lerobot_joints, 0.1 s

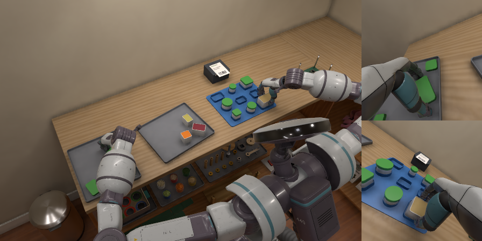R joints 139 90 -94 135 68 -72 52, 587 -391 53, -1 0 -100, 100 -8 -1, 48, tips 21 24 153, 33 92 154, 9 92 154. L joints 122 76 -82 112 58 -77 64, 743 461 26, 0 0 -100, -91 -42 0, 95, tips 21 0 154, 34 -115 154, 9 -116 155. Torso joints 273. Base. Camera -148 640 1248, 55 -35 -76, -55 -84 -1
{"right_j1.pos": 138.8, "right_j2.pos": 89.9, "right_j3.pos": -93.8, "right_j4.pos": 134.7, "right_j5.pos": 67.8, "right_j6.pos": -72.5, "right_j7.pos": 52.5, "right_grip.pos": 40, "right_thumb_x.pos": 21.3, "right_thumb_y.pos": 23.6, "right_thumb_z.pos": 153.2, "right_index_x.pos": 33.4, "right_index_y.pos": 91.5, "right_index_z.pos": 154.4, "right_middle_x.pos": 8.6, "right_middle_y.pos": 91.8, "right_middle_z.pos": 154.3, "left_j1.pos": 122.4, "left_j2.pos": 75.5, "left_j3.pos": -81.6, "left_j4.pos": 112.1, "left_j5.pos": 58.1, "left_j6.pos": -77.0, "left_j7.pos": 64.0, "left_grip.pos": 80, "left_thumb_x.pos": 20.8, "left_thumb_y.pos": -0.4, "left_thumb_z.pos": 153.6, "left_index_x.pos": 33.6, "left_index_y.pos": -115.1, "left_index_z.pos": 154.5, "left_middle_x.pos": 9.3, "left_middle_y.pos": -115.8, "left_middle_z.pos": 154.7, "t1.pos": 272.7, "forward.pos": 0.0, "left.pos": 0.0, "turn_left.pos": 0.0}

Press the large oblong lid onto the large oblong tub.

{"right_j1.pos": 138.1, "right_j2.pos": 89.9, "right_j3.pos": -94.0, "right_j4.pos": 134.8, "right_j5.pos": 67.0, "right_j6.pos": -71.9, "right_j7.pos": 52.8, "right_grip.pos": 28, "right_thumb_x.pos": 24.4, "right_thumb_y.pos": 59.0, "right_thumb_z.pos": 143.8, "right_index_x.pos": 32.5, "right_index_y.pos": 74.7, "right_index_z.pos": 151.3, "right_middle_x.pos": 8.0, "right_middle_y.pos": 74.9, "right_middle_z.pos": 149.1, "left_j1.pos": 121.9, "left_j2.pos": 75.6, "left_j3.pos": -81.7, "left_j4.pos": 112.1, "left_j5.pos": 57.8, "left_j6.pos": -76.5, "left_j7.pos": 64.2, "left_grip.pos": 79, "left_thumb_x.pos": 20.9, "left_thumb_y.pos": -0.4, "left_thumb_z.pos": 153.7, "left_index_x.pos": 33.6, "left_index_y.pos": -114.4, "left_index_z.pos": 154.4, "left_middle_x.pos": 9.2, "left_middle_y.pos": -115.9, "left_middle_z.pos": 154.7, "t1.pos": 272.7, "forward.pos": 0.0, "left.pos": -0.1, "turn_left.pos": 0.0}
